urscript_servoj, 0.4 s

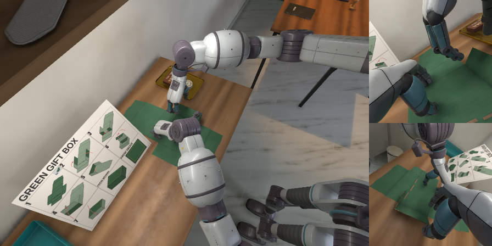R joints 60 37 -57 84 77 -77 -49, 695 -165 97, 0 -22 -97, 9 97 -22, 58, tips 22 19 153, 30 97 154, 6 97 154. L joints 36 15 -43 95 5 -78 44, 687 -5 22, 0 -1 -100, -100 0 0, 60, tips 22 -18 153, 31 -99 155, 6 -98 154. Torso joints 563. Base. Camera 415 285 830, 26 -43 -87, -89 -46 -3
servoj([1.0551, 0.6383, -0.9939, 1.4626, 1.3480, -1.3512, -0.8615]) # right
rq_move(131) # right
set_thumb([0.022, 0.019, 0.153]) # right
set_index([0.030, 0.097, 0.154]) # right
set_middle([0.006, 0.097, 0.154]) # right
servoj([0.6333, 0.2609, -0.7529, 1.6635, 0.0851, -1.3680, 0.7738]) # left
rq_move(126) # left
set_thumb([0.022, -0.018, 0.153]) # left
set_index([0.031, -0.099, 0.155]) # left
set_middle([0.006, -0.098, 0.154]) # left
set_torso([0.563])
set_base([0.000, 0.000, 0.0000])

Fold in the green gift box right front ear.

servoj([1.0330, 0.5578, -1.0341, 1.3490, 1.3054, -1.3249, -0.9355]) # right
set_thumb([0.021, 0.019, 0.153]) # right
set_middle([0.006, 0.096, 0.154]) # right
servoj([0.6285, 0.2652, -0.7578, 1.6514, 0.0803, -1.3479, 0.7703]) # left
rq_move(111) # left
set_thumb([0.018, -0.013, 0.153]) # left
set_index([0.030, -0.100, 0.155]) # left
set_middle([0.006, -0.101, 0.155]) # left
set_torso([0.562])
set_base([0.000, 0.000, 0.0006])
